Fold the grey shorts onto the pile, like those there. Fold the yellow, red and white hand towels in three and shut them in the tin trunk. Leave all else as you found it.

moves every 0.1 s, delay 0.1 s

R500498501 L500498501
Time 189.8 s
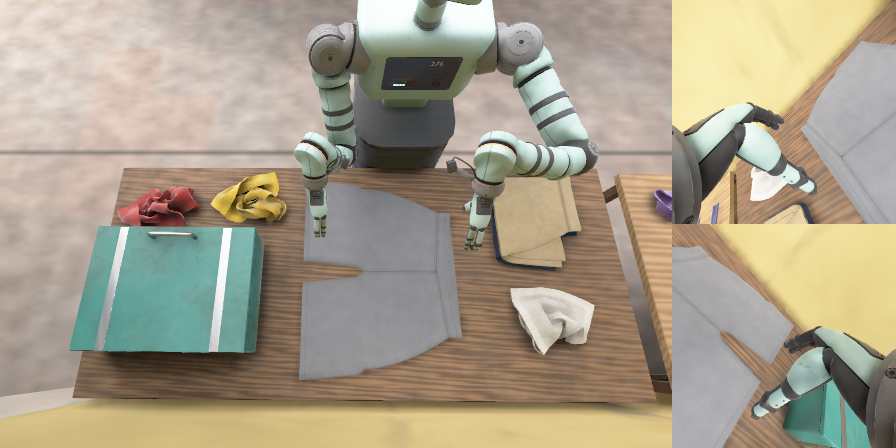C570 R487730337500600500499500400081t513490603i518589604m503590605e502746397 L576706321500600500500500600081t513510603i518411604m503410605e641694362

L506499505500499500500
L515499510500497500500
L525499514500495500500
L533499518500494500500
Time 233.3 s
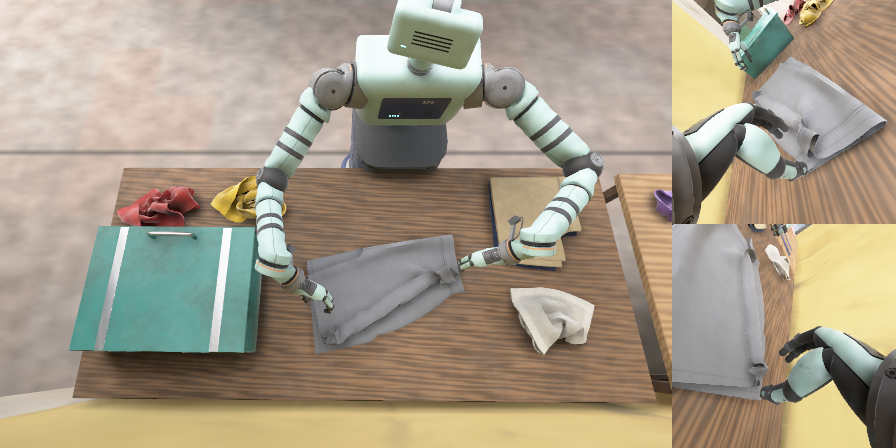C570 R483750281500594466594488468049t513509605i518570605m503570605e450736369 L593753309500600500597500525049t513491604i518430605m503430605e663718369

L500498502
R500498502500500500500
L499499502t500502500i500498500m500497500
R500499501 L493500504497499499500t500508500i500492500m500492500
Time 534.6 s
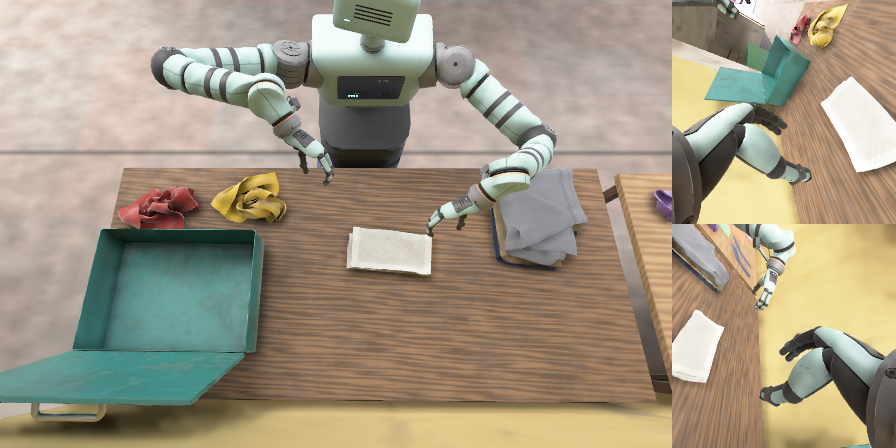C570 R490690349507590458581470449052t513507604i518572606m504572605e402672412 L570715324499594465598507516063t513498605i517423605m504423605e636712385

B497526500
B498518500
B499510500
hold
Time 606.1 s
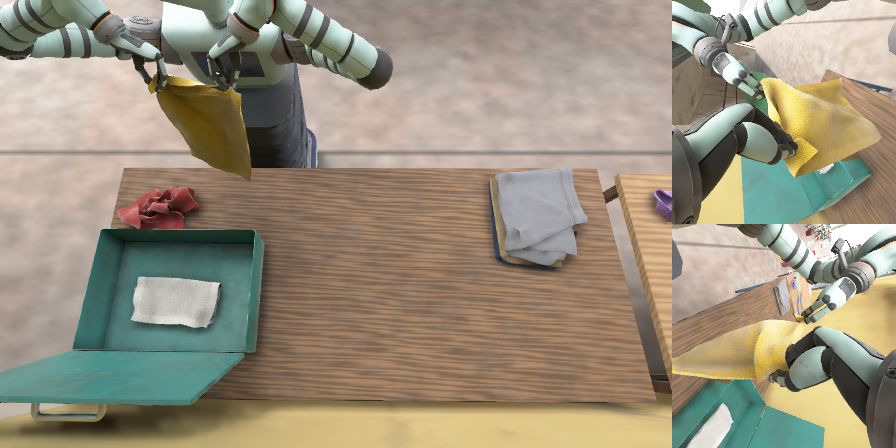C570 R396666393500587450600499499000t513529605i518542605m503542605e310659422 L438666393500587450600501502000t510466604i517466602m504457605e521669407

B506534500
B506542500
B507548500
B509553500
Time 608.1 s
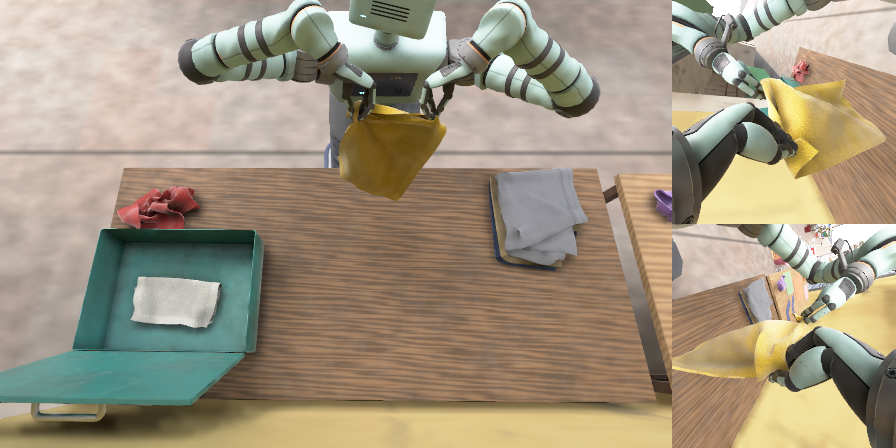C570 R511666373499587450600500498000t513529605i518542605m503542605e423659403 L553666373500587450600501502000t510466604i517466602m504457605e634669387

hold
hold
hold
hold
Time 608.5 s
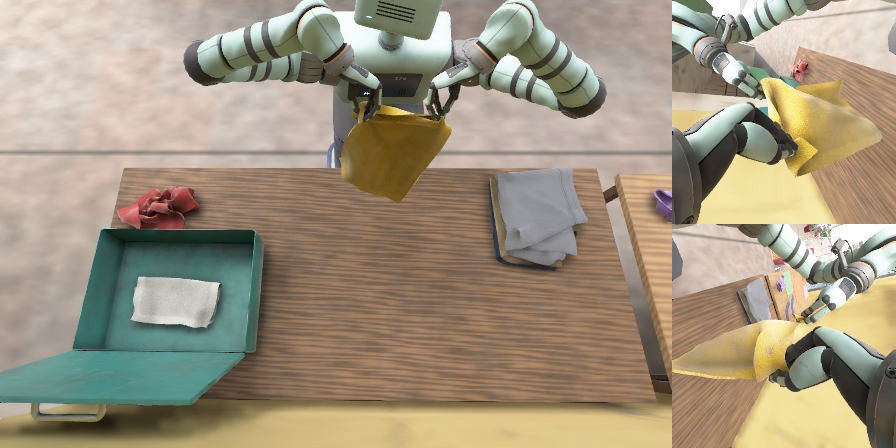C570 R512666373500587450600500498000t513529605i518542605m503542605e424659403 L553666372500587450600501502000t510466604i517466602m504457605e635669387

hold
hold
hold
hold
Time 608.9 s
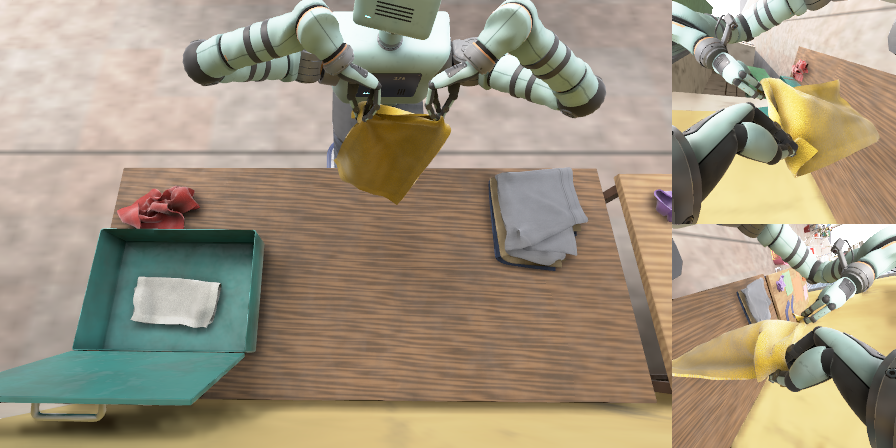C570 R512666373499587450600500498000t513529605i518542605m503542605e424659403 L554666372500587450600501502000t510466604i517466602m504457605e635669387

hold
hold
hold
hold
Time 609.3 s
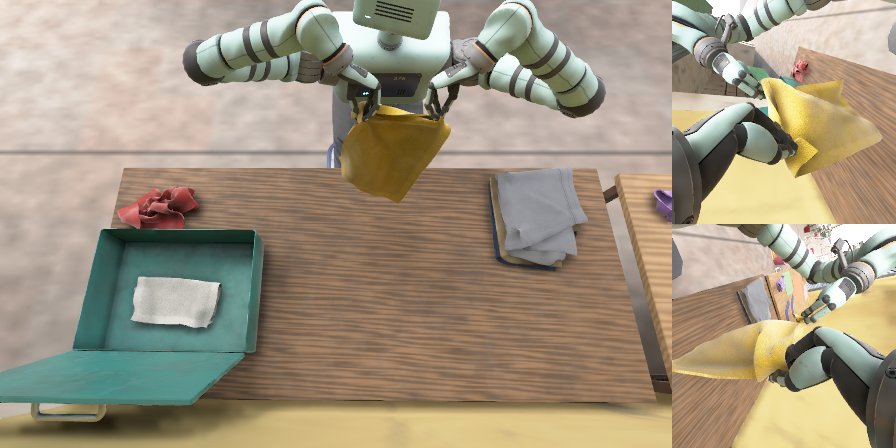C570 R512666373500587450600500498000t513529605i518542605m503542605e424659403 L553666372500587450600501502000t510466604i517466602m504457605e635669387

hold
hold
hold
hold
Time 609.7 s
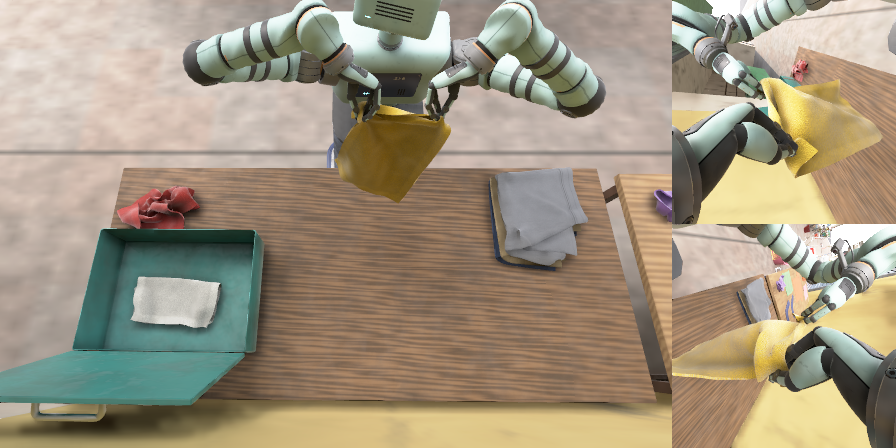C570 R512666373500587450600500498000t513529605i518542605m503542605e424659403 L553666372500587450600501502000t510466604i517466602m504457605e635669387

hold
hold
hold
hold
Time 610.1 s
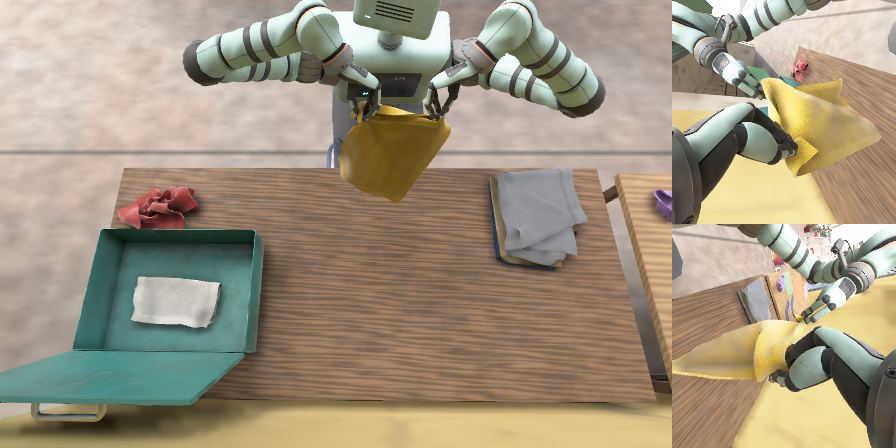C570 R512666373500587450600500498000t513529605i518542605m503542605e424659403 L553666372500587450600501502000t510466604i517466602m504457605e635669387

hold
hold
hold
hold
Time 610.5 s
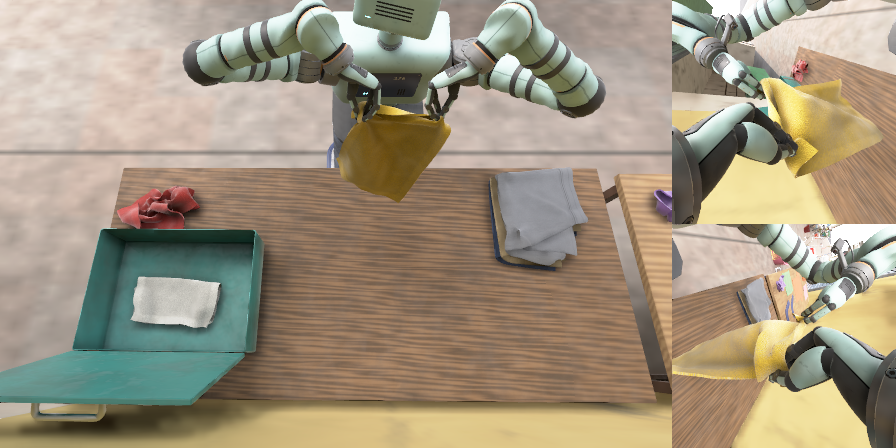C570 R512666373500587450600500498000t513529605i518542605m503542605e424659403 L553666372500587450600501502000t510466604i517466602m504457605e635669387

hold
hold
hold
hold
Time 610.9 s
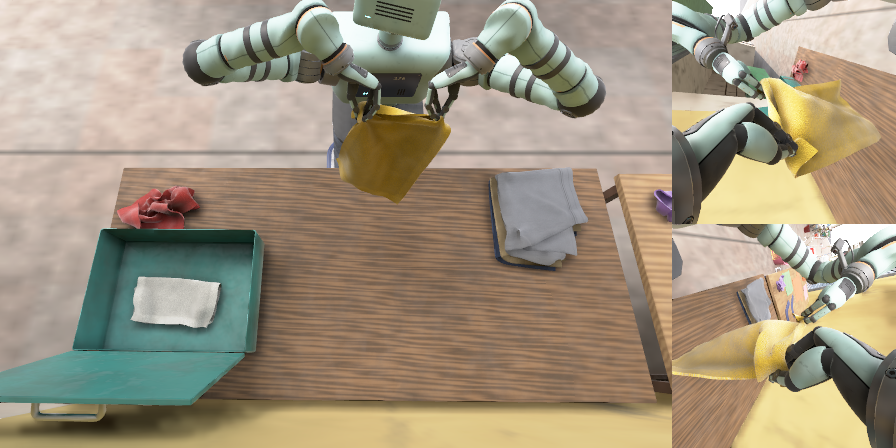C570 R512666373500587450600500498000t513529605i518542605m503542605e424659403 L553666372500587450600501502000t510466604i517466602m504457605e635669387

hold
hold
hold
hold
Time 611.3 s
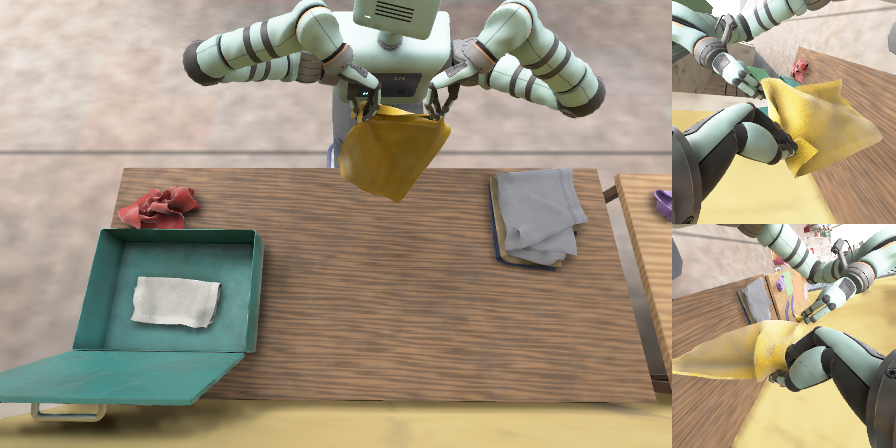C570 R512666373500587450600500498000t513529605i518542605m503542605e424659403 L553666372500587450600501502000t510466604i517466602m504457605e635669387

hold
hold
hold
hold
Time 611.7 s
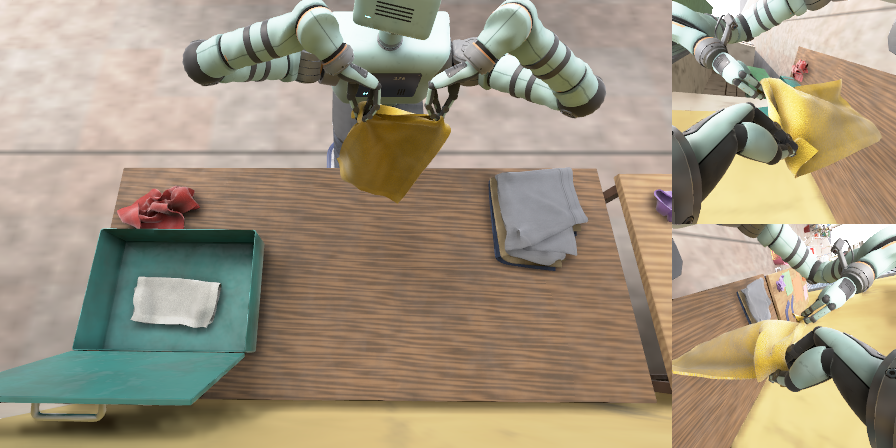C570 R512666373500587450600500498000t513529605i518542605m503542605e424659403 L553666372500587450600501502000t510466604i517466602m504457605e635669387

hold
hold
hold
hold
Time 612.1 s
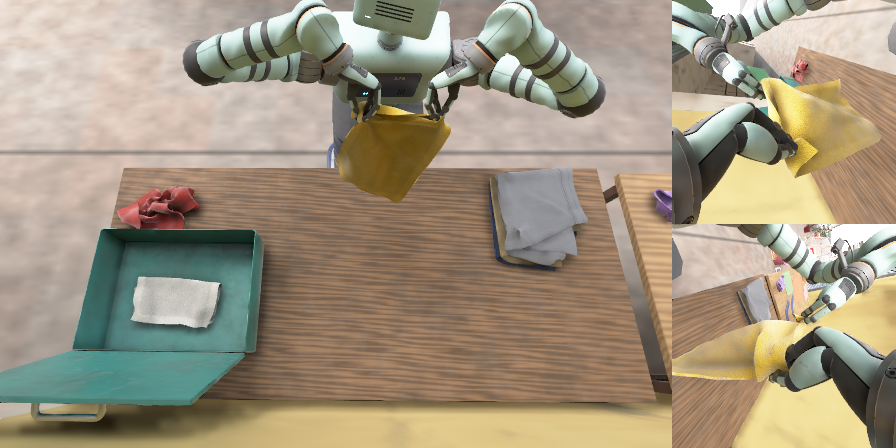C570 R512666373500587450600500498000t513529605i518542605m503542605e424659403 L553666372500587450600501502000t510466604i517466602m504457605e635669387

hold
hold
R500505501 L500505501
R500513500 L500512500
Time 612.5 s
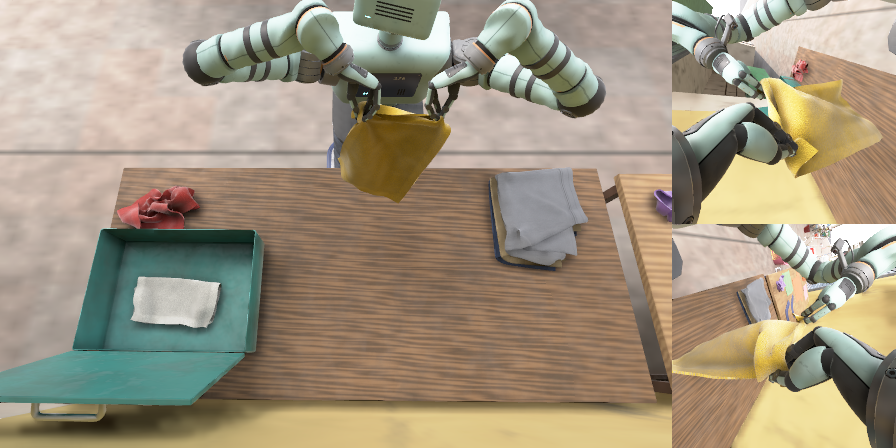C570 R512667373500587450600500498000t513529605i518542605m503542605e424659403 L553667372500587450600501502000t510466604i517466602m504457605e635670387

R500518497 L500518497
R501520495500499500500 L500521495
R501521494 L500521493
R500520492 L500520491500499501500
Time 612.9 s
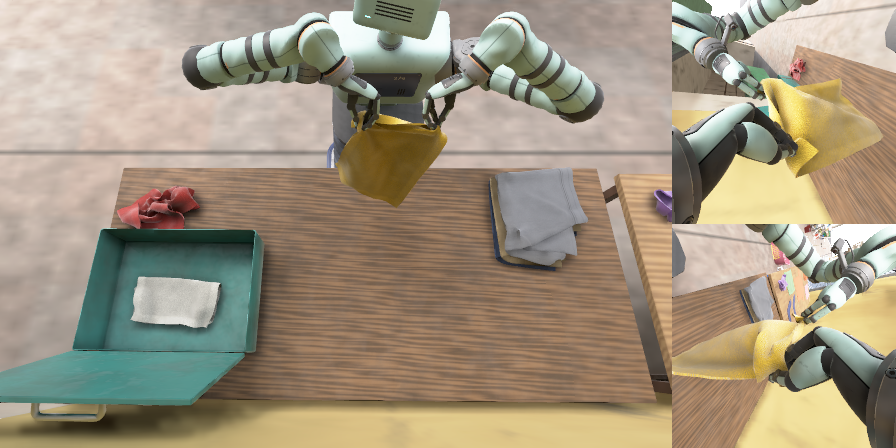C570 R512676370500587450600500499000t513529605i518542605m503542605e422663401 L553675370500587450600501502000t510466604i517466602m504457605e638676386

R499518489501500500500 L500518489
R500517486 L500517486501500500500
R500517484 L500517484
R500516484501500500500 L501516483
